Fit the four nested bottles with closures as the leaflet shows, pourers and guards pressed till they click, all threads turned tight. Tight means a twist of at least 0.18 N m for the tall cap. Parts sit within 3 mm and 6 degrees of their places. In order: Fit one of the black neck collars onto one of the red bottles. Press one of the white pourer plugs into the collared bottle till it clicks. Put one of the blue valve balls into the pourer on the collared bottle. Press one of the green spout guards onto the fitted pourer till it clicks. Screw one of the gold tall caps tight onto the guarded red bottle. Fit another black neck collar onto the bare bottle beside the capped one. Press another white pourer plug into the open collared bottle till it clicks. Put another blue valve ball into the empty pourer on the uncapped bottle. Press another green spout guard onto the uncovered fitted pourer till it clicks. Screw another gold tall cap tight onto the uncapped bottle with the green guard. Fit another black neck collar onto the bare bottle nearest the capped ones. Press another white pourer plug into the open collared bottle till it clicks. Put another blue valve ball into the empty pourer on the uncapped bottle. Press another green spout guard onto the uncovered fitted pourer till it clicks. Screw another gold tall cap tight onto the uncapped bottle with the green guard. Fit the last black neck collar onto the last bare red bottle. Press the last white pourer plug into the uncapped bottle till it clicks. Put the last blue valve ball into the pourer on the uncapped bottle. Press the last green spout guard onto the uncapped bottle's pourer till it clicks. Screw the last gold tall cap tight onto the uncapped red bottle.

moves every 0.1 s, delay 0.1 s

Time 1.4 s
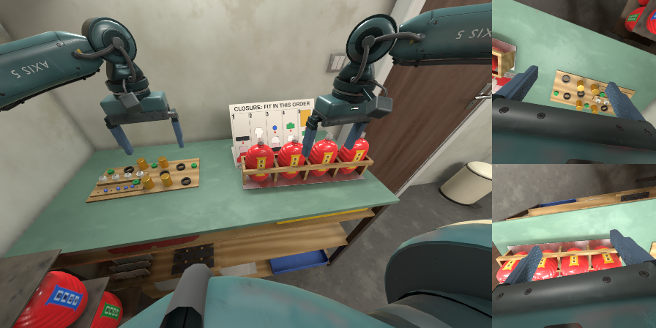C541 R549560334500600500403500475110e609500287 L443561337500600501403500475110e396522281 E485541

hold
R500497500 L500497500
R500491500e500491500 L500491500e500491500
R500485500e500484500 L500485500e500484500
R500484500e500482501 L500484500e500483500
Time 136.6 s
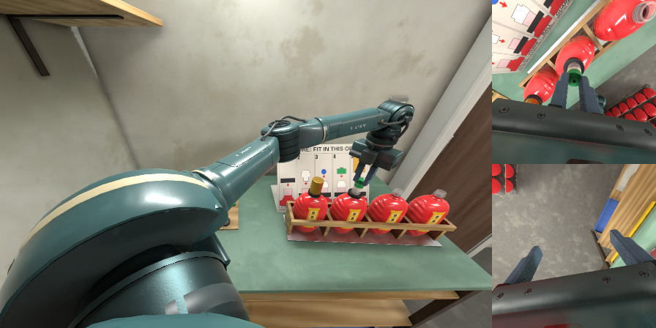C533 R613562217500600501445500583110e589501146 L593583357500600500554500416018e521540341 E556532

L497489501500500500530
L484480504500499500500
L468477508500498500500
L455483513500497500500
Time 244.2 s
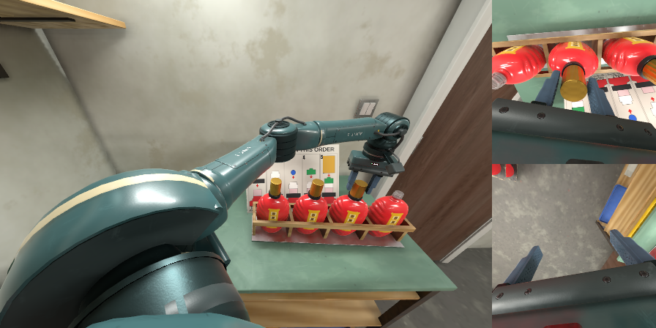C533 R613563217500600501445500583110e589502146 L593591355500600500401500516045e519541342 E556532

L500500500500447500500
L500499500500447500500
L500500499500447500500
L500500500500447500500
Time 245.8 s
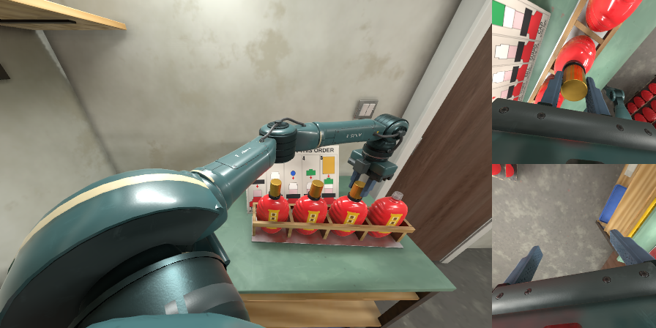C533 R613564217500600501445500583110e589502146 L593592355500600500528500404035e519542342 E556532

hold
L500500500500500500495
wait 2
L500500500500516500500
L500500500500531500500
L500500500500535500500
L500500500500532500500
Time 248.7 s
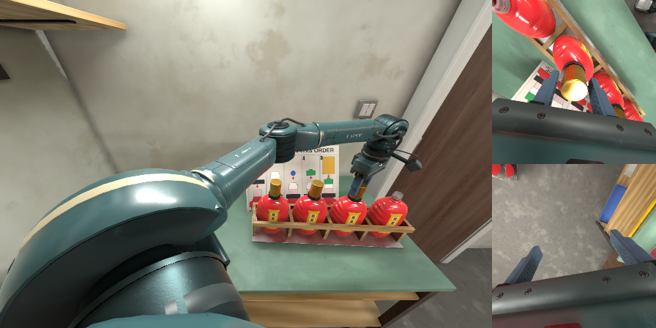C533 R613564217500600501445500583110e589502146 L593592355500600500414500449048e519541342 E556532

L500468500
L500468500
L500474500
L500480500
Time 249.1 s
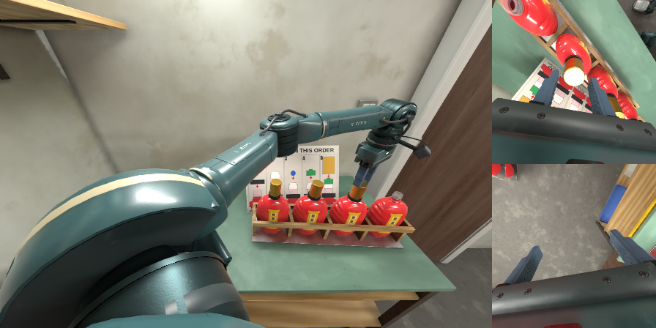C533 R613564217500600501445500583110e589502146 L593581355500600500414500449048e519536341 E556532

L500489500
hold
hold
L500500500
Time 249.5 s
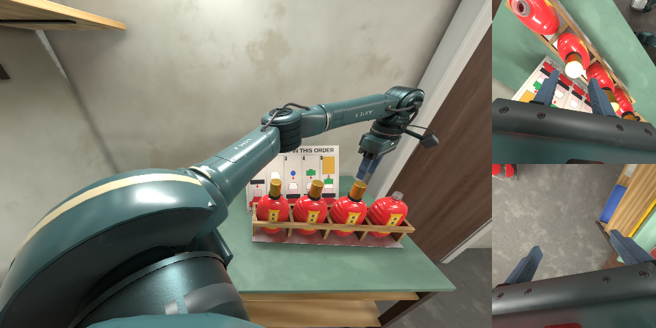C533 R613564217500600501445500583110e589502146 L593575355500600500414500449048e520533340 E556532

B505497500
B516490500
B529481500
B539474500
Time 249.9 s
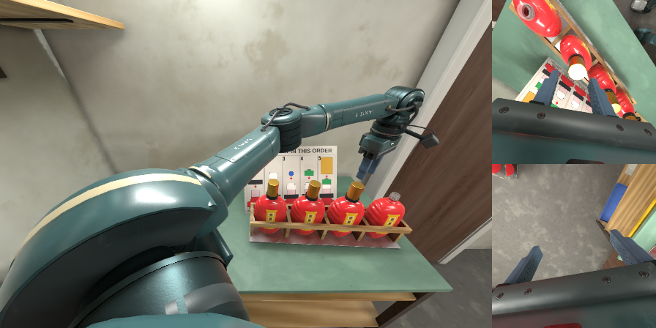C533 R614564217501600501445500583110e590502146 L593575355501600500414501449048e521533340 E556532

B543471500
B542472500
B535477500
B523485500
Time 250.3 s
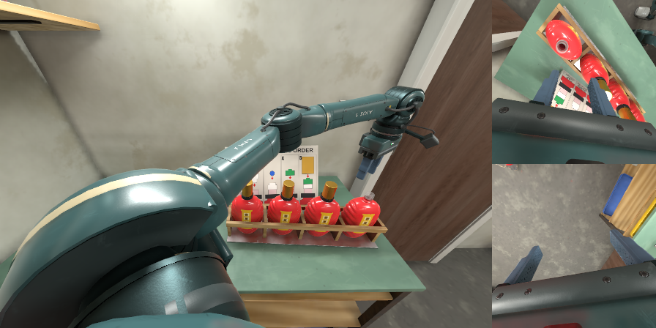C533 R613564217500600501445500583110e586502146 L593575355500600500414500449048e517533340 E556532

B509494500
hold
hold
hold
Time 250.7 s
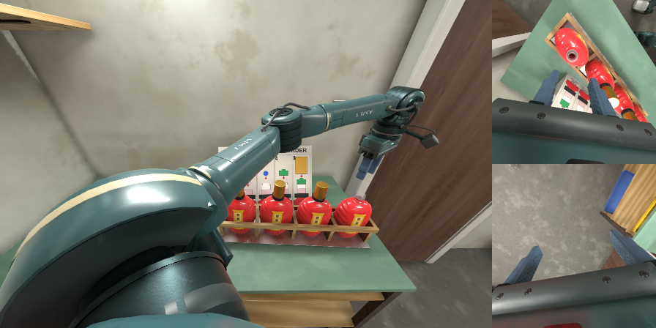C533 R614564217500600501445500583110e590502146 L593575355500600500414500449048e521533340 E556532

hold
hold
hold
L488499501500500500504
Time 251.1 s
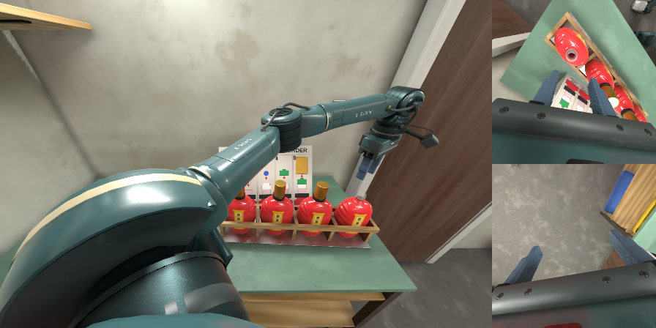C533 R614564217500600501445500583110e589502146 L593575355500600500414500449048e520533340 E556532

L474497501
L459496503
L450494503
L445495503
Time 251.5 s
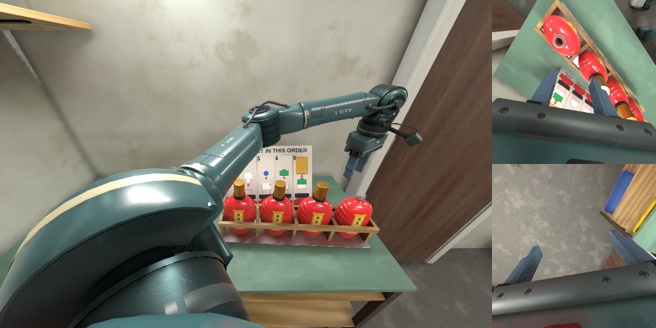C533 R614564217500600501445500583110e589502146 L578573356501600501414501449052e504534350 E556532

L444495502
L444495502
L443496503
L443497503
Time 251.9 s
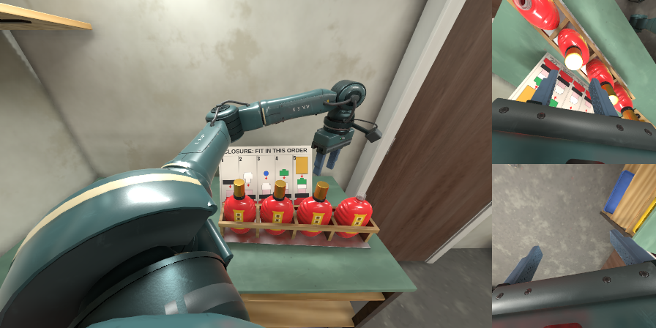C533 R613564217500600501445500583110e589502146 L554572357501600501414501449052e481536357 E556532

L443497503
L444498503
L444500503
L444502503
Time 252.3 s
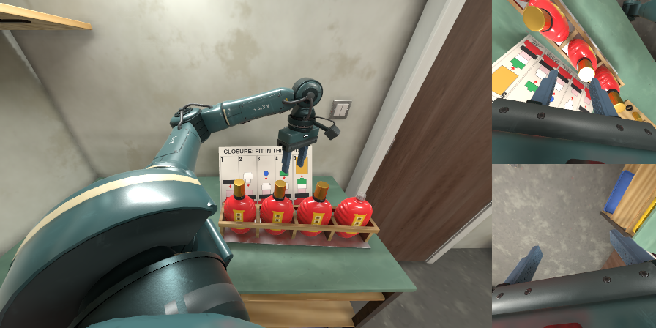C533 R613564217500600501445500583110e589502146 L530571358501600501414501449052e458538356 E556532

L443503503
L444504503
L445506503
L445509503
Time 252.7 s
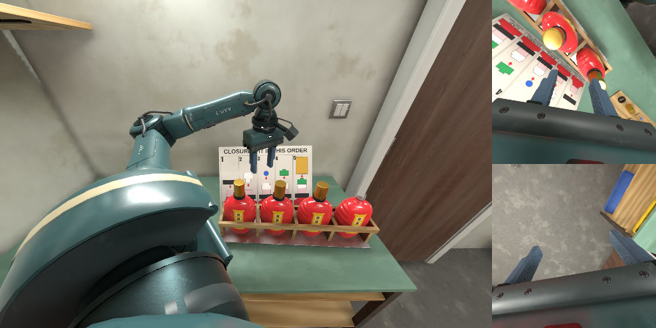C533 R613564217500600501445500583110e589502146 L507573360501600501414501449052e436541349 E556532

L445511503
Re500500500 L446514503e455510465
L447516502
L448520502
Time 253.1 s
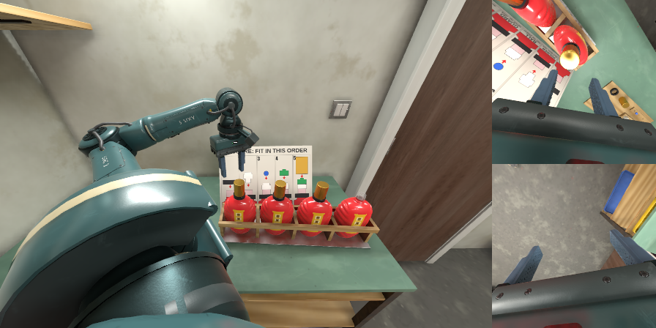C533 R613564217500600501445500583110e589502146 L484579361501600501414501449052e416545334 E556532

L449522502e466499458
L450524503
L451526503
L452529502
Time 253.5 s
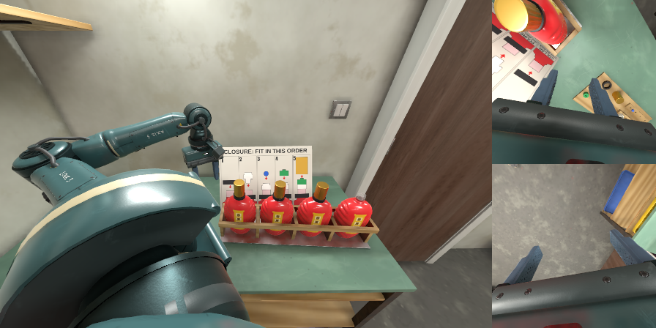C533 R614564217500600501445500583110e589502146 L463589362500600500414501449052e403545316 E556532

L453531502
L455532503e488503469
L456533503e491506473
L457535502e493506476
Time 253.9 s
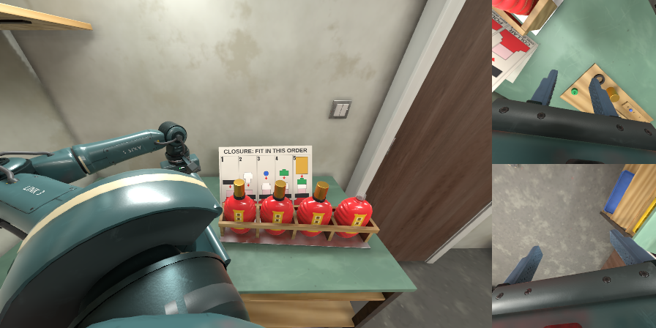C533 R613564217500600501445500583110e589502146 L445601363500600500414500449052e399545305 E556532

L457536502e495505480
L458537502e497507485
L460537502e498509488
L463535502e499509492
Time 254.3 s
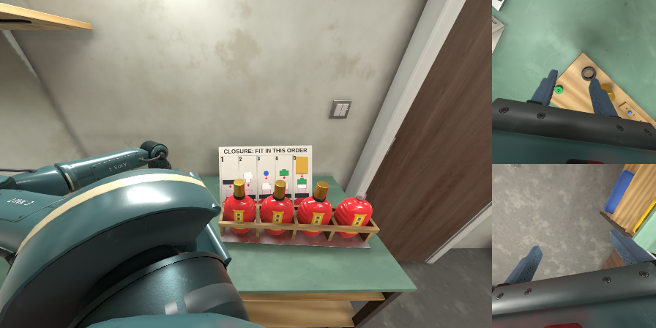C533 R613564217500600501445500583110e589502146 L428616363500600500414500449052e396548297 E556532

L467532502e500509496
L475525502e500505498
L484518501e500499501
L492510500e500497501
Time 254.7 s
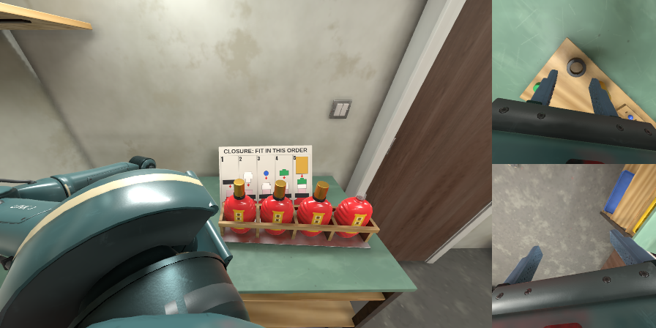C533 R613564217500600501445500583110e589502146 L415629364500600500414500449052e396551295 E556532

hold
hold
hold
L501512501
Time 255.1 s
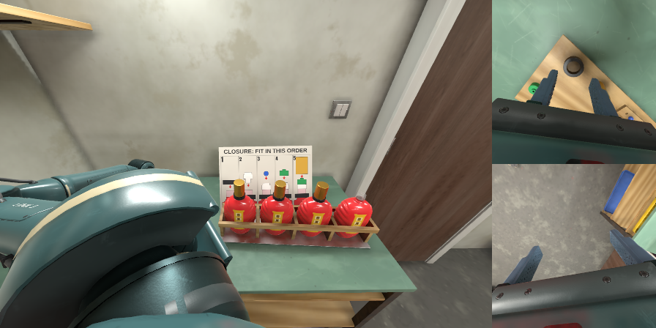C533 R613564217500600501445500583110e589502146 L414631364500600501414500449052e396551295 E556532

L501524501e502497511
L501527500e503498514
L500523499
L500517500
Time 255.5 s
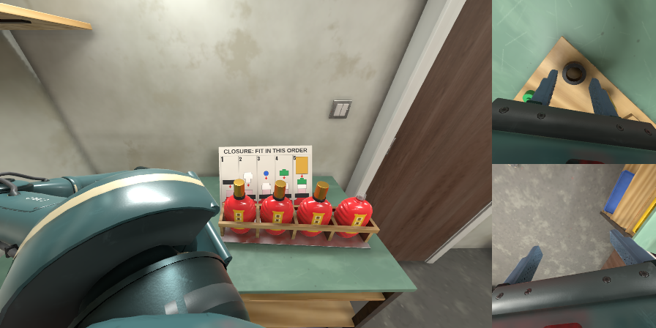C533 R614564217500600501445500583110e589502146 L414641364500600500414500449052e397551299 E556532

L500511500
L500507500
L500505500
L500503500
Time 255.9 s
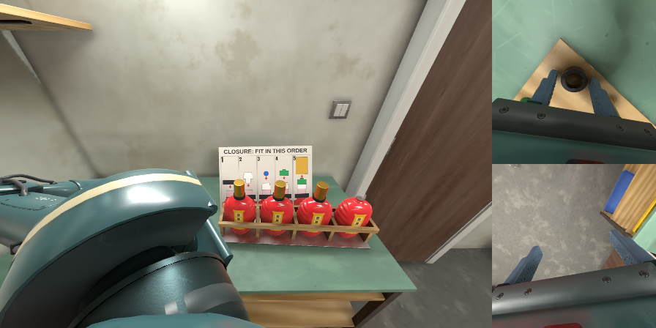C533 R613564217500600501445500583110e589502146 L414644364500600501414500449052e398552300 E556532

hold
hold
L500500500500500500485
hold
hold
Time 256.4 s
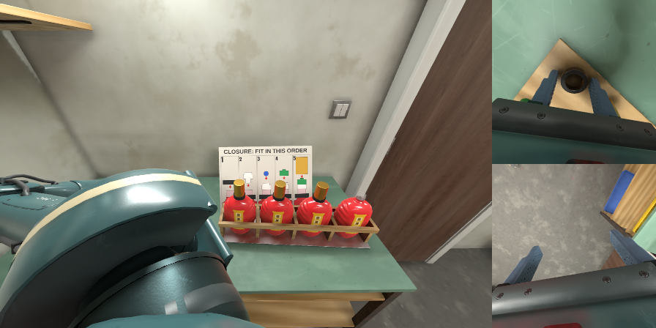C533 R613564217500600501445500583110e589502146 L414645364500600501414500449041e398553301 E556532

hold
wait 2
L500488500
L501475500e497490493
L510464499e497488493
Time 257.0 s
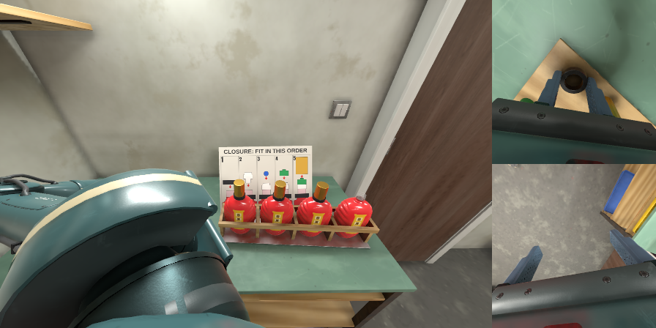C533 R613564217500600500445500583110e589502146 L414641364500600501414500449040e397550299 E556532

L520459498e497484493
L528455498e498483496
L531454498e499486499
Re500500499 L534455498e501488503
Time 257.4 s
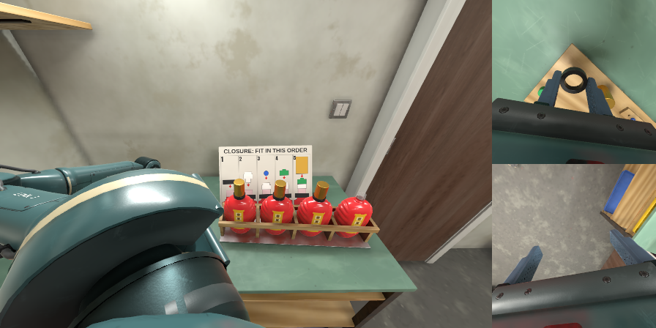C533 R613564217500600501445500583110e589502146 L423623364500600501414500449040e396544297 E556532

L537457498e502489507
L539459498e503492511
L540461498e504495514
L542464498
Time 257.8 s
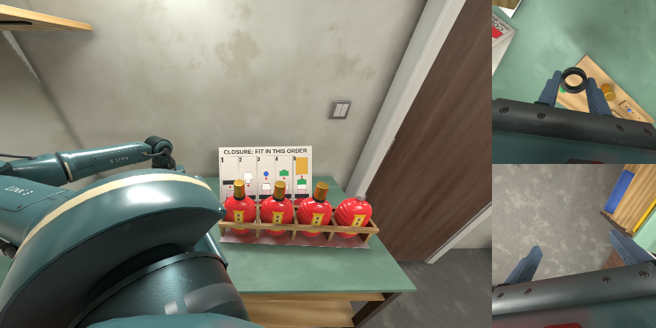C533 R614565217500600500445500583110e589503146 L438606363500600501414500449040e397541301 E556532

L544466497
L547467497
L548470497
L549473497e519502538
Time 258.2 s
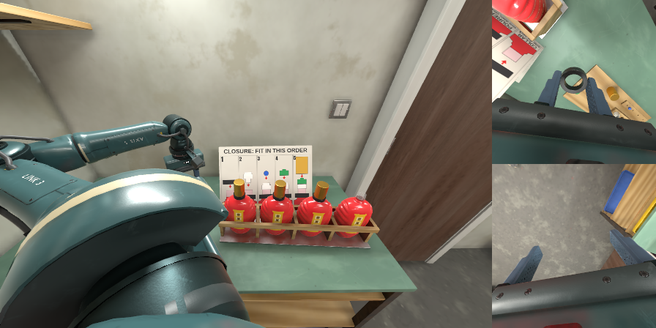C533 R613564217500600501445500583110e589502146 L457591362500600501414500449040e402538313 E556532

L550476498e523504541
L552478497e528505543
L553480497
L554484497
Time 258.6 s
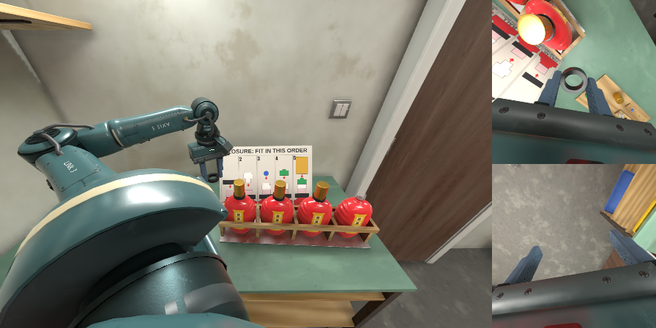C533 R614564217500600500445500583110e589502146 L478581360500600501414500449040e414540331 E556532

L555486497
L555489497
L555491497
L556494497
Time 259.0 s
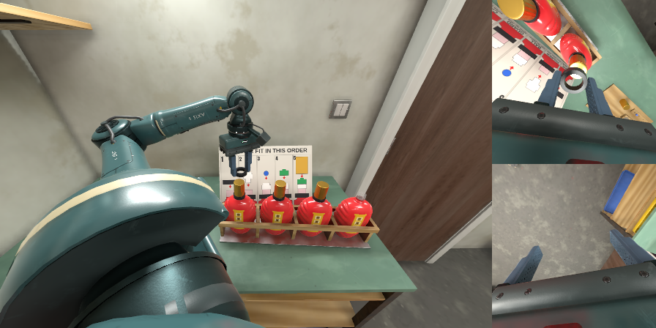C533 R613564217500600500445500583110e589502146 L502575359500600500414500449040e434542347 E556532

L556496497
L556498497e554502520
L557499496e555500515
Re500499500 L557501496e554499510
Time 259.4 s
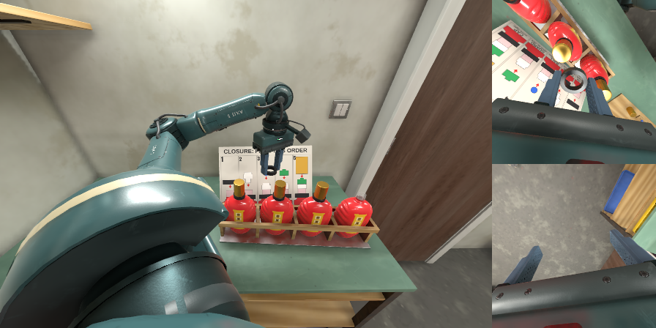C533 R614565217500600500445500583110e589502146 L525574358500600500414500449040e458543356 E556532

L556503497e553500506
Re499500500 L556505497e551494501
L556507497e548494498
Re500502500 L555507497e550496494
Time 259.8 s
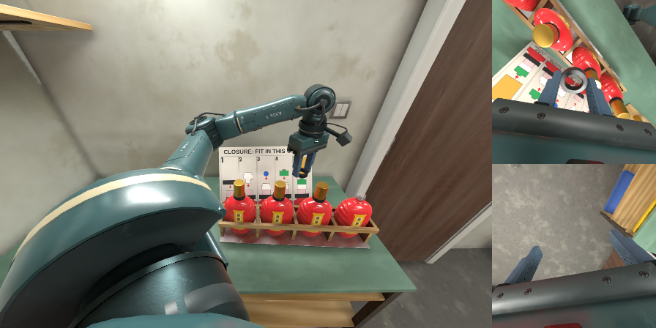C533 R613565217500600500445500583110e589501146 L549575356500600500414500448040e480541357 E556532

L555509497
L555511497
L556512497
L555513498
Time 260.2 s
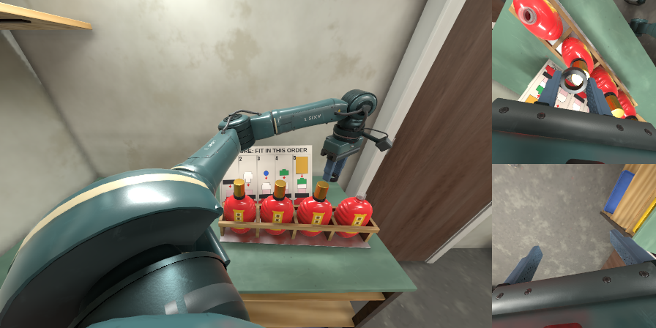C533 R613564217500600501445500583110e589502146 L572578354500600500414500449040e503541351 E556532

L553514498
L545513498
L535511499
L519510500
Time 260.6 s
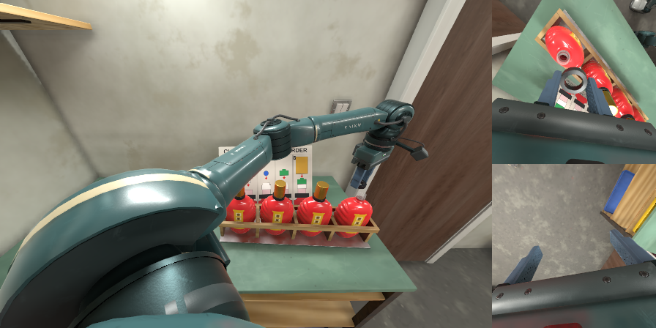C533 R613564217500600500445500583110e589502146 L593584353499600500414499449040e522541340 E556532

L507509501
L500506502
hold
L500501500
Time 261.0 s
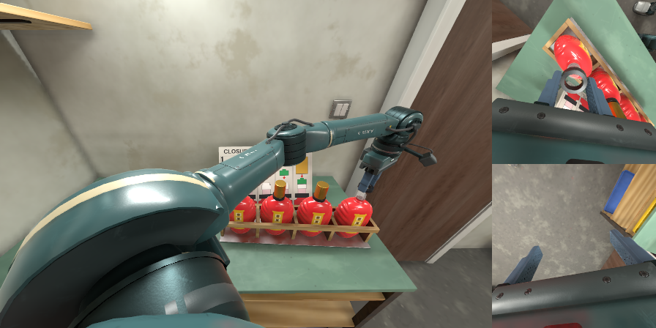C533 R613564217500600500445500583110e589502146 L596586353500600500414500449040e523541338 E556532

hold
hold
L500502500
L500504499
L500506499
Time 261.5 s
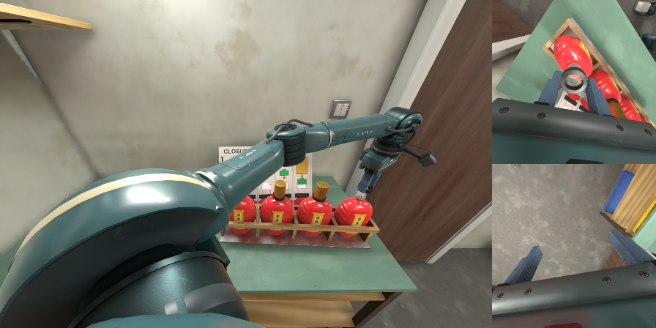C533 R613564217500600501445500583110e589502146 L596587353500600500414500449040e523542338 E556532

L500506500
L500506500
L500505500
L500505500
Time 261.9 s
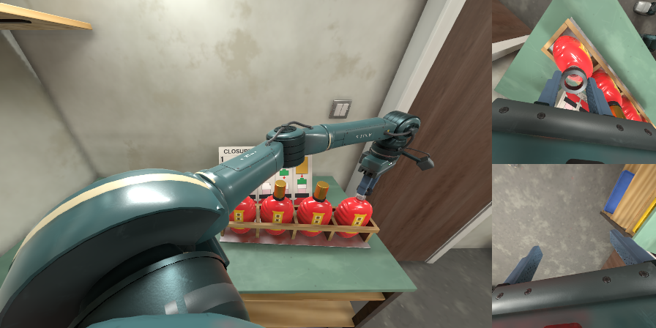C533 R613564217500600501445500583110e589502146 L596589353500600500414500449040e523543339 E556532

L500505501
L500506500
L500506500
L500506500
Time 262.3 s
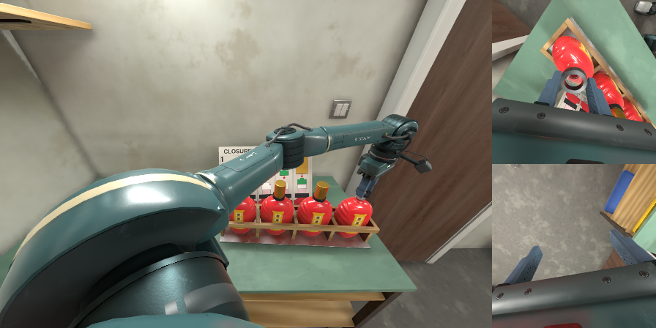C533 R613564217500600501445500583110e589502146 L596592353500600500414500449040e523544339 E556532

L500505500
L500505500
L500505500
L500505500
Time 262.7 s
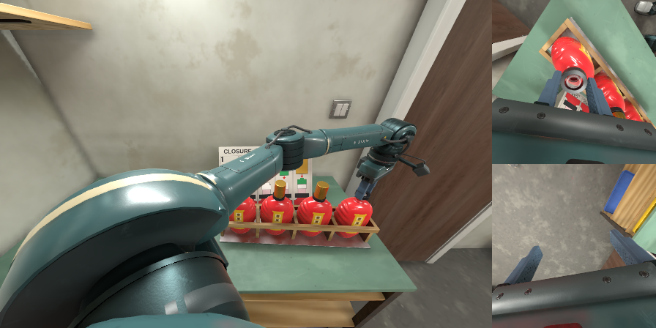C533 R613564217500600501445500583110e589502146 L597594353500600500414500449040e523545339 E556532

L500505500
L500506501
L500506501
L500506500
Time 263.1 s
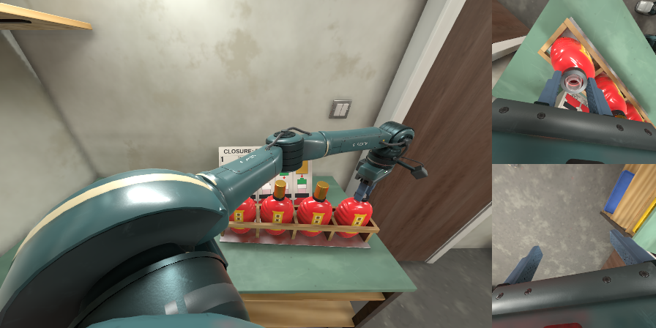C533 R613564217500600501445500583110e589502146 L597597353500600500414500449040e523547339 E556532

L500505499
hold
L499501500
hold
